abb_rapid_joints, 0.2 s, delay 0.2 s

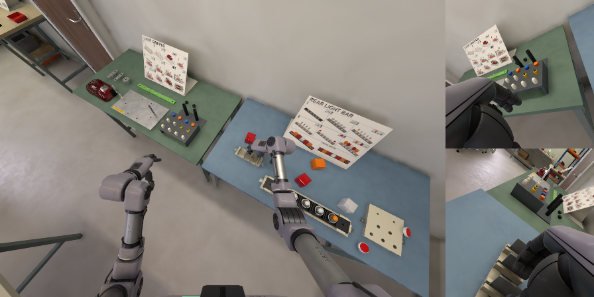R joints 22 1 71 34 -76 -63, 549 -188 76, -1 0 -100, 51 86 0, 30, tips 15 25 124, 23 70 125, 5 69 125, -11 40 66, -27 37 60. L joints -10 14 132 10 -84 10, 400 309 232, 0 0 -100, -100 0 0, 96, tips 15 12 123, 26 -105 124, 5 -106 125, -16 -106 122, -40 -102 103. Torso joints 652. Base. Head 0 66. Camera 220 0 892, 41 0 -91, 0 -100 0
T_ROB_R: MoveAbsJ [22.4,1.3,70.7,34.0,-75.6,-63.3], vmax, fine, tool0;
T_ROB_R: g_MoveTo 29.6;
T_ROB_R: Set_thumb [14.9,24.7,124.3];
T_ROB_R: Set_index [22.5,69.5,125.0];
T_ROB_R: Set_middle [5.0,68.9,125.3];
T_ROB_R: Set_ring [-11.3,39.9,66.0];
T_ROB_R: Set_little [-27.0,37.5,59.6];
T_ROB_L: MoveAbsJ [-10.5,14.3,131.8,9.7,-83.5,9.6], vmax, fine, tool0;
T_ROB_L: g_MoveTo 96.0;
T_ROB_L: Set_thumb [15.0,12.0,123.1];
T_ROB_L: Set_index [25.9,-105.5,124.4];
T_ROB_L: Set_middle [5.0,-106.2,125.3];
T_ROB_L: Set_ring [-16.1,-106.3,121.7];
T_ROB_L: Set_little [-39.7,-102.0,103.2];
Set_torso [652.1];
Set_base [0.0,0.0,0.0];
Set_head [0.0,65.8];

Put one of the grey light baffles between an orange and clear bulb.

T_ROB_R: MoveAbsJ [23.1,1.3,65.9,34.8,-71.7,-65.9], vmax, fine, tool0;
T_ROB_R: g_MoveTo 17.6;
T_ROB_R: Set_thumb [14.9,30.6,124.3];
T_ROB_R: Set_index [22.2,65.1,125.0];
T_ROB_R: Set_middle [5.0,63.8,125.3];
T_ROB_R: Set_ring [-11.5,40.0,65.2];
T_ROB_R: Set_little [-27.3,37.4,59.7];
T_ROB_L: Set_thumb [15.0,11.9,123.1];
T_ROB_L: Set_index [25.9,-105.4,124.4];
Set_base [0.0,-0.2,0.0];
